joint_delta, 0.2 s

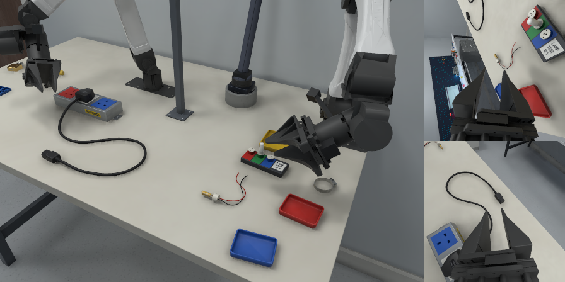R joints -39 12 112 53 36 75, 401 -364 136, 53 61 -58, 84 -47 26, 28. L joints -16 -6 130 38 35 19, 330 223 116, 39 -74 -54, -22 50 -84, 36. Camera 905 382 550, -71 -38 -59, -48 88 0

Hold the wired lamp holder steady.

R545544421494539495500 L552532454536543399500
